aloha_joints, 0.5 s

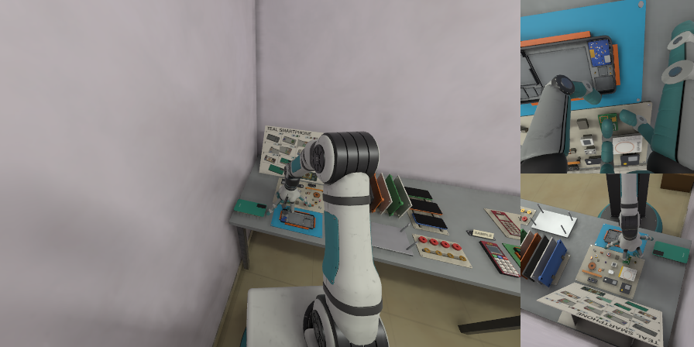R joints -2 34 107 2 38 -11, 576 25 20, 0 2 -100, 98 21 1, 38, tips 0 -27 133, 113 -37 129, 16 22 132, -16 22 132, -113 -37 129. Torso joints 633. Base. Camera 25 184 780, 73 -2 -69, -3 -100 0
[-0.038, 0.601, 1.868, 0.028, 0.666, -0.191, 0.24, 0.000, -0.027, 0.133, 0.113, -0.037, 0.129, 0.016, 0.022, 0.132, -0.016, 0.022, 0.132, -0.113, -0.037, 0.129, 0.633, 0.000, 0.000, 0.000]

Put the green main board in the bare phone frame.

[-0.026, 0.667, 1.746, 0.001, 0.730, -1.005, 0.24, 0.000, -0.027, 0.133, 0.112, -0.037, 0.129, 0.016, 0.022, 0.132, -0.016, 0.022, 0.132, -0.112, -0.037, 0.129, 0.632, 0.000, 0.000, 0.000]
